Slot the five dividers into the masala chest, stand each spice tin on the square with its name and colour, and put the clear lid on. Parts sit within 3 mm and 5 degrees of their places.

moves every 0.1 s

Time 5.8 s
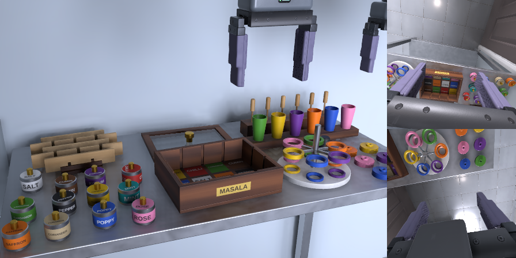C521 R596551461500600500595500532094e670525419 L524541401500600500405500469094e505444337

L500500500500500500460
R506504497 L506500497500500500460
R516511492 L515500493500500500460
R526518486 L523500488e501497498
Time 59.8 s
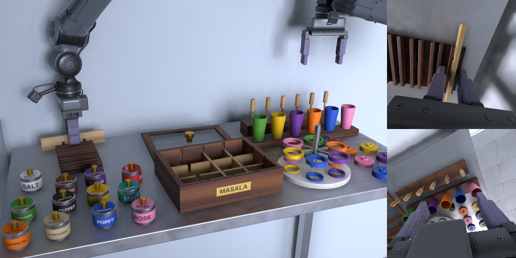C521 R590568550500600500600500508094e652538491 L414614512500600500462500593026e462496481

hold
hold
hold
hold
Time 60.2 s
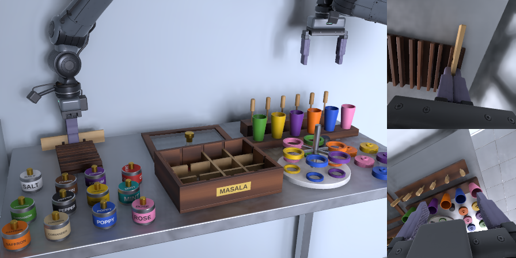C521 R590568551500600500600500508094e652538491 L413614512500600500462500593005e463496482

hold
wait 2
L500490500
L500478500
L499466499500503500500e478464477
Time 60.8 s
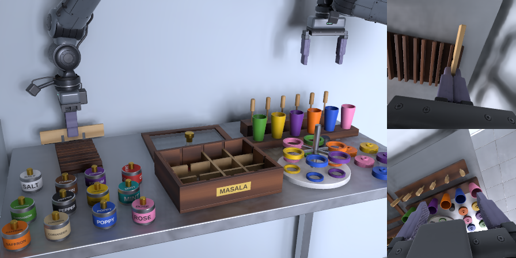C521 R590568550500600500600500508094e652538491 L413608512499600500463500593005e459491478

L503461498500507499500
L511464493500511499500
L520472486500515500500
L529485482500518500500
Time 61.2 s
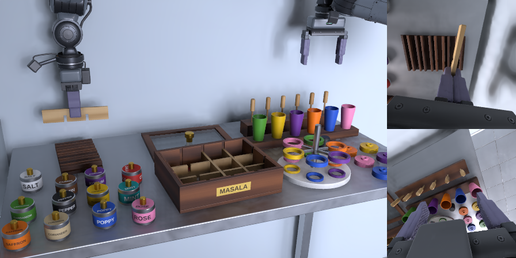C521 R590568551500600500600500508094e652538491 L418594509499600500478500597005e451473466

L534495479500518499500
L536500478500518499500
L535500477500518499500
L535500477500518499500
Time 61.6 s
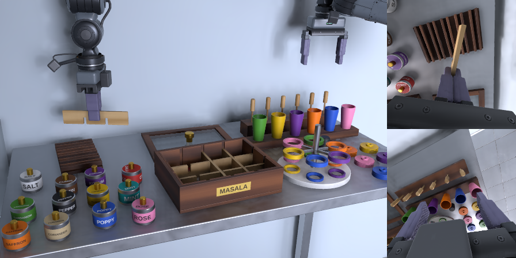C521 R590568550500600500600500508094e652538491 L433593500500600500506500600005e449462459

L535500477500518499500
L535500477500518500500
L535500477500517500500
L534500477500517500500
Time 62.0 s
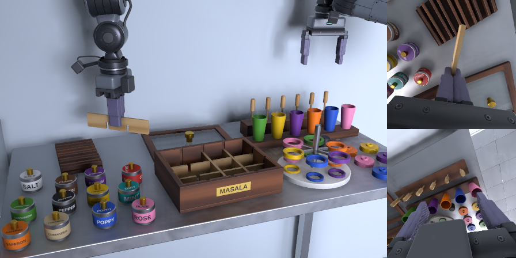C521 R590568551500600500600500508094e652538491 L451593488500600500535500593005e449456457

L534500477500518499500
L534500477500518499500
L535500478500518500500
L535500477500517500500
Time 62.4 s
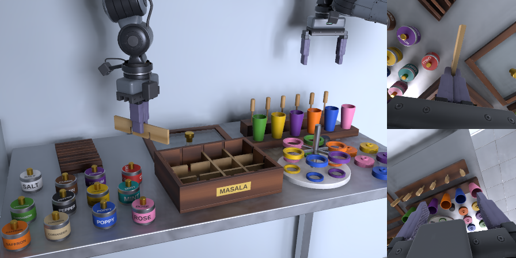C521 R590568551500600500600500508094e652538491 L464593479500600500557500582005e449453456

L535500477500517500500
L534500477500518500500
L534500477500518499500
L535500477500518499500
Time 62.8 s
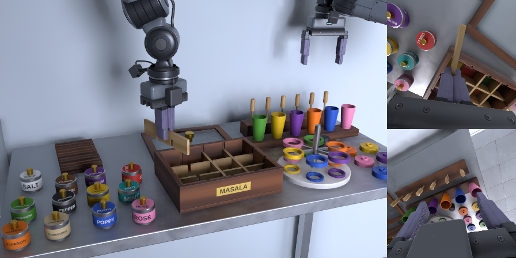C521 R590568551500600500600500508094e652538491 L482593468500600500579500561005e449454455

L534500477500517500500
L533502479500517500500
L528505481500517500500
L518512488500512500500
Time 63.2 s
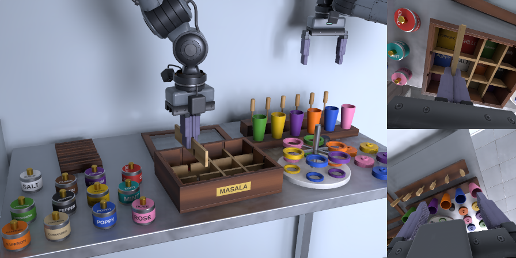C521 R590568550500600500600500508094e652538491 L495595460500600500592500539005e450460455

L508516495500506500500
L502511499
hold
hold
hold
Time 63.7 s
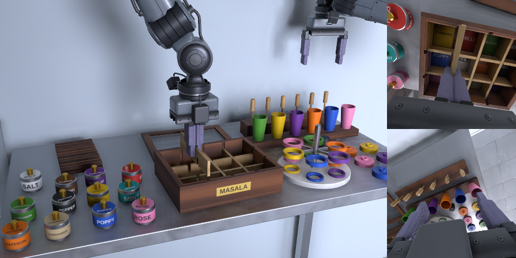C521 R590568551500600500600500508094e652538491 L496599459500600500593500536005e450466455

L500504500
L500507499
L500505499
L500502500
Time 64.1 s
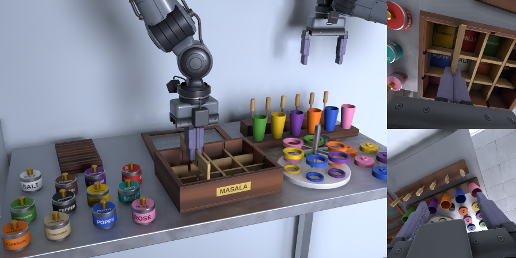C521 R590568550500600500600500508094e652538491 L496600459500600500593500536005e450467454

L499502500
L498502499
L496501499500500500500
L495501498
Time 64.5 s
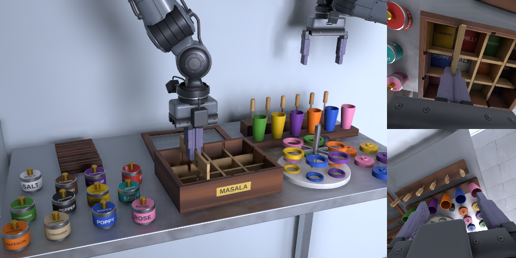C521 R590568551500600500600500508094e652538491 L496600459500600500593500536005e450467454

L498502498
L500502499
L500502500
L500501501
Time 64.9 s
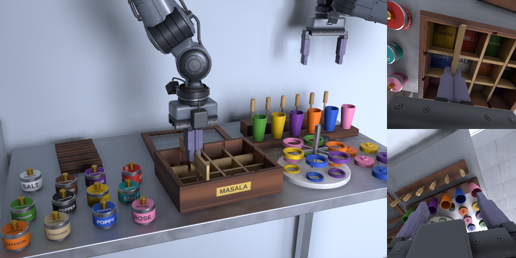C521 R590568551500600500600500508094e652538491 L496601458500600500593500536005e450468454

L500502501
L500503500
hold
hold
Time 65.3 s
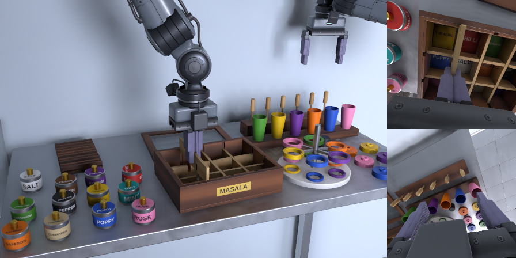C521 R590568551500600500600500508094e652538491 L496602459500600500593500536005e451469454

hold
L500506500
L500513500
L500518500
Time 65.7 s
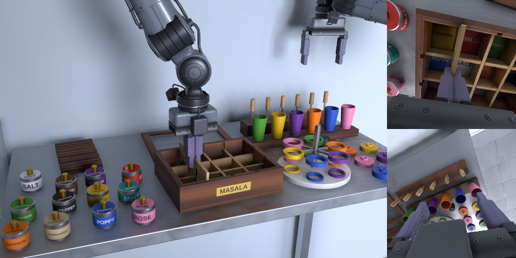C521 R590568551500600500600500508094e652538491 L496606459500600500593500536005e451471454

L500519500
L500517500
L500515500
L500510500
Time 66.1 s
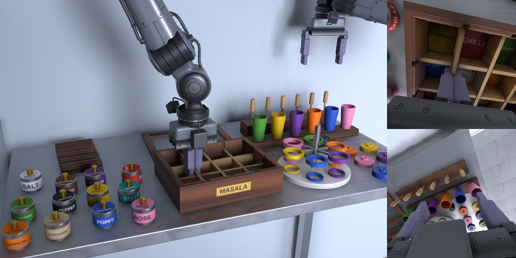C521 R590568551500600500600500508094e652538491 L496613459500600500593500536005e453478454

L500505500
hold
hold
L500501500500500500517
hold
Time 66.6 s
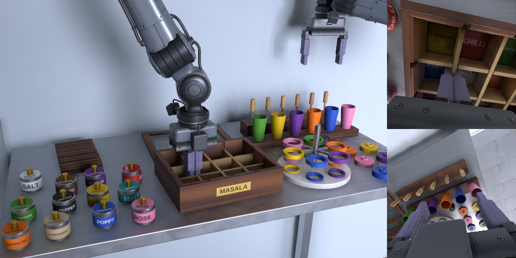C521 R590568551500600500600500508094e652538491 L496614459500600500593500536005e453479454

hold
hold
L500498500
L500486500
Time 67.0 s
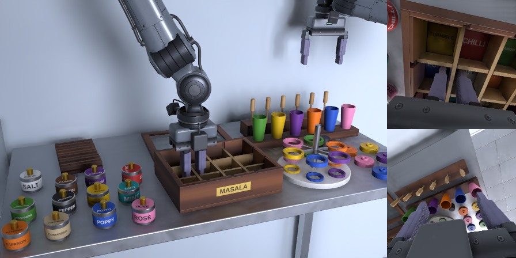C521 R590568550500600500600500508094e652538491 L496614459500600500593500536022e453479454

L499473499500500500510
L494463498
L487460496
L471472491500499500500
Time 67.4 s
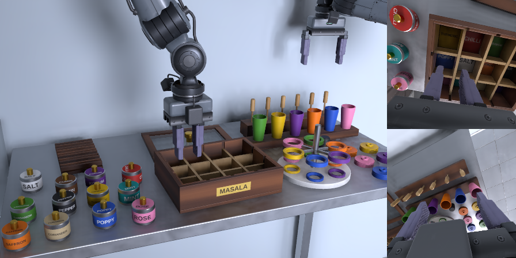C521 R590568551500600500600500508094e652538491 L491597457500600500593500536032e450464454

L457488486
L451497484500499500500
L450500484
L450500483500499500500
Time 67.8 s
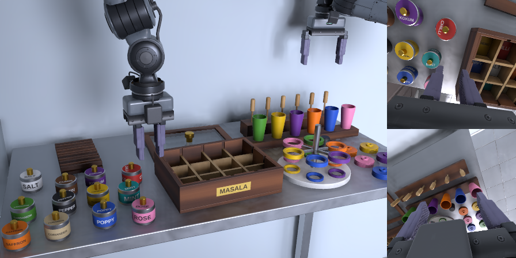C521 R590568551500600500600500508094e652538491 L470596450500600500593500538032e449454455

L450500483
L450500485500499500500
L454501486
L465505488500499500500
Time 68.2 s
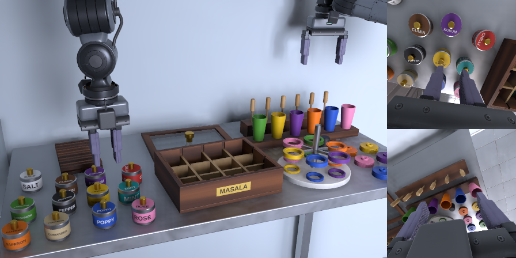C521 R590568551500600500600500508094e652538491 L451596444500600500592500539032e449451455

L478509492
L491508497
hold
L500500500
hold
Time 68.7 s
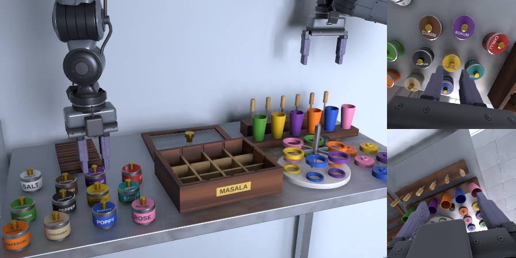C521 R590568551500600500600500508094e652538491 L445599442500600500592500539032e449454454

L500502500500500500496
L500513500
L500524500
L501526501
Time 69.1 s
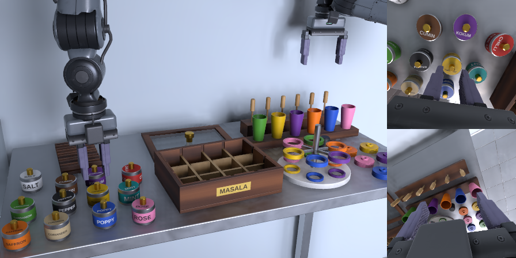C521 R590568551500600500600500508094e652538491 L445603442501600500592500539032e450460454

L500521501
L500512500
hold
hold
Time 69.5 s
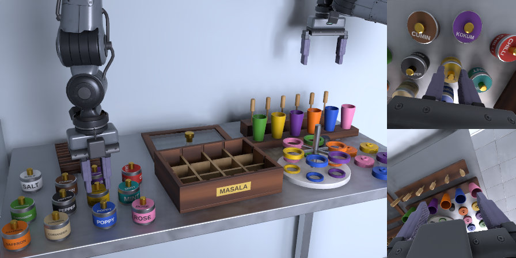C521 R590568551500600500600500508094e652538491 L446610442501600500592500539028e450466453

L499499500500500500472
hold
L500500500
hold
hold
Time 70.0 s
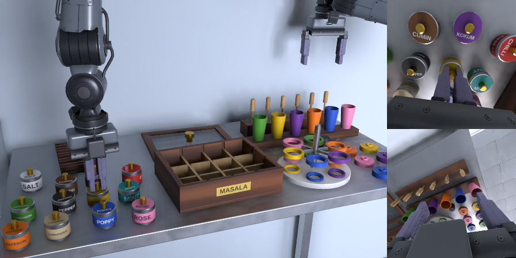C521 R590568551500600500600500508094e652538491 L445610442501600500592499539012e450465453

hold
hold
L500501499
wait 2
L500488499
L501474499500499500500
L502462502
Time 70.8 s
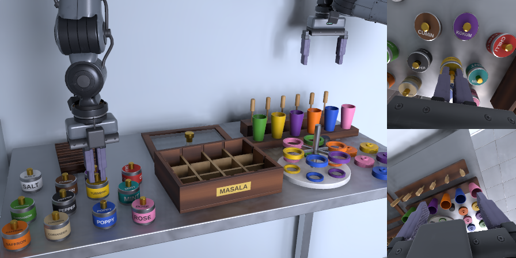C521 R590568550500600500600500508094e652538491 L446604441500600500592500540012e450460454

L508457506500499500500e501456502
L521464515
L532477523
L540489526500499500500
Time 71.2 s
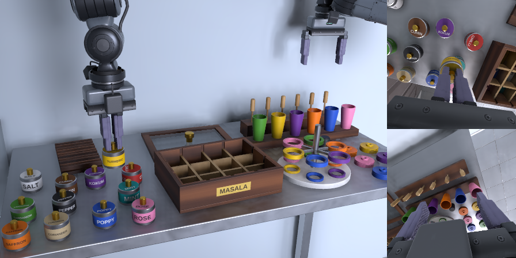C521 R590568551500600500600500508094e652538491 L456589449500600500591500541012e450444455

L541497528
L542500529
L542500529500499499500
L541500529
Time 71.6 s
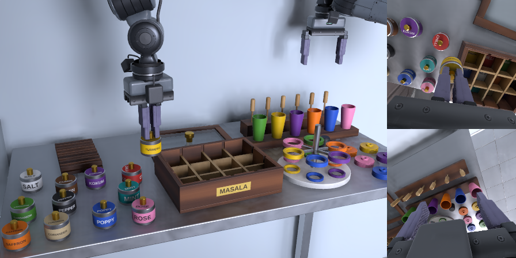C521 R590568550500600500600500508094e652538491 L474588462500600500591500542012e450446455

L537502526
L526508518500499500500
L514513510
L506510504
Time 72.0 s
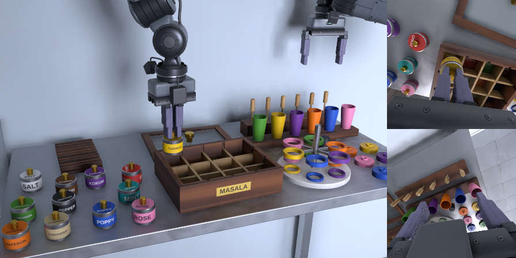C521 R590568551500600500600500508094e652538491 L484592469500600500590500543012e449454455

hold
hold
hold
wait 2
L499514499
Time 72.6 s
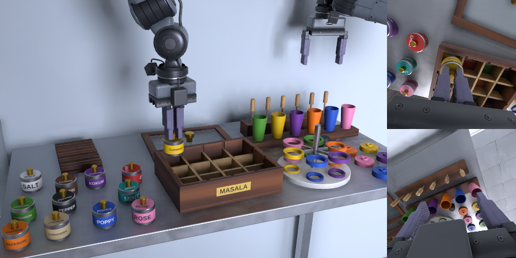C521 R590568551500600500600500508094e652538491 L484593469500600500590500543012e449456456

L499527499
L501531500
L500528500
L500519500
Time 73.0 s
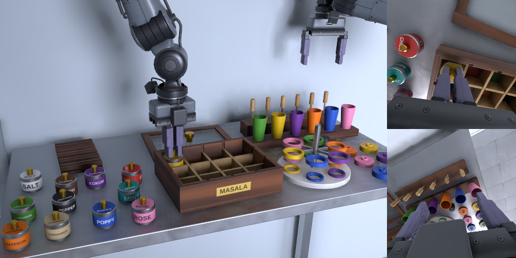C521 R590568551500600500600500508094e652538491 L484605469500600500590500543012e450467456

L500510500500500500510
L500504500500500500507
L500502500
hold
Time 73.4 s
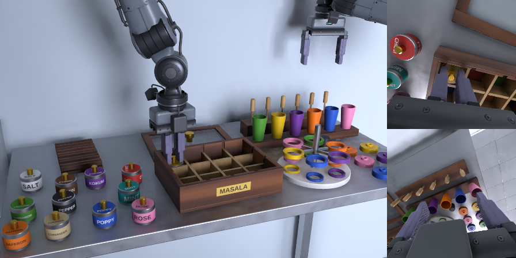C521 R590568551500600500600500508094e652538491 L484608469500600500590500543022e451470456

hold
hold
hold
hold
L500489500
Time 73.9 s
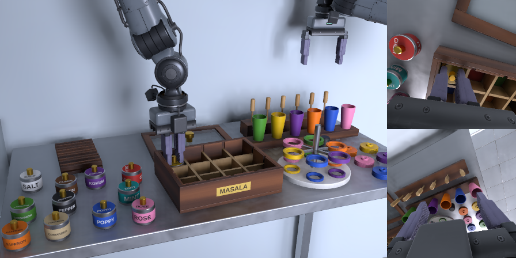C521 R590568550500600500600500508094e652538491 L484608469500600500590500543019e451470456

L498478500500501500513
L489473499500506500500
L481474498500512500500
L471483496500515500500
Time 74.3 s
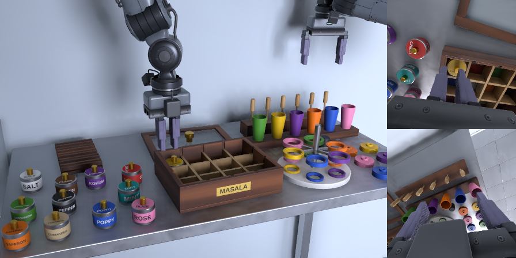C521 R590568551500600500600500508094e652538491 L480597468500600500594500534027e449458456

L463494495500516500500
L462500494500516500500
L465501495500515500500
L474505496500515500500
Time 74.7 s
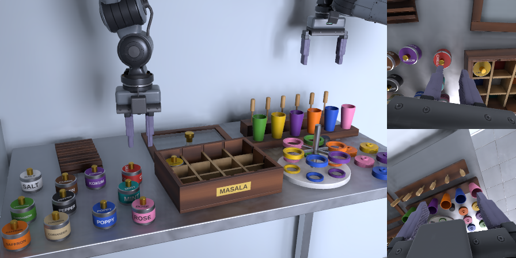C521 R590568550500600500600500508094e652538491 L466596466500600500599500514032e449452456

L485509498500514500500
L494507499500509500500
L498502500
hold
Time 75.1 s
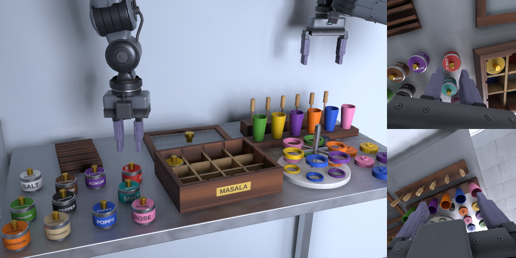C521 R590568550500600500600500508094e652538491 L460598465500600500600500497032e449454456

hold
L500513500500500500496
L500526500
L502527500
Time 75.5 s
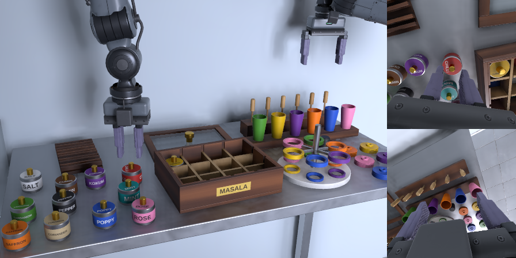C521 R590568550500600500600500508094e652538491 L460604465500600500600500497031e449460456

L500521500
L499511500
hold
L500500500
L500500500500500500472
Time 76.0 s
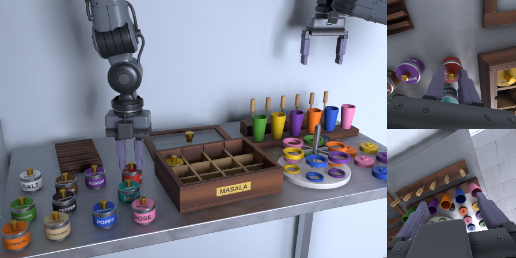C521 R590568551500600500600500508094e652538491 L460610465500600500600500497028e450466455

hold
hold
L500501500
hold
L500500500
